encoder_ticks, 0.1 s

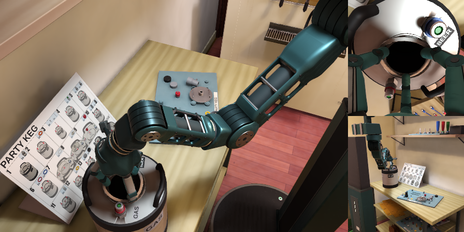R joints -39 40 88 -18 -92 -157, 518 309 1044, 0 0 -100, -99 -16 0, 64, tips 0 -43 153, 34 20 152, -34 20 152. Torso joints 743. Base. Camera 321 665 1705, 14 -67 -73, -98 -20 0
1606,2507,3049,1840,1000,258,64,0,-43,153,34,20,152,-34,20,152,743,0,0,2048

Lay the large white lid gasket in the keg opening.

1606,2505,3050,1840,1000,259,21,0,-30,149,21,12,146,-20,12,146,743,0,0,2048
